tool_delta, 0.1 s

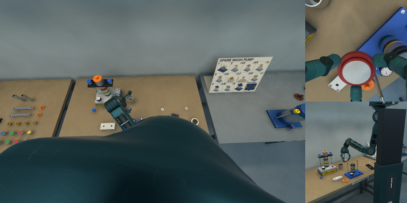R -203 715 294, -1 100 1, 26 1 -96, 53, tips 0 -34 152, 31 18 152, -30 18 152. Base. Camera 892, 0 89 45, 100 0 0

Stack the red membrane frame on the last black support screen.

R531526479499501510485t500505499i494497499m505496498 B500500500
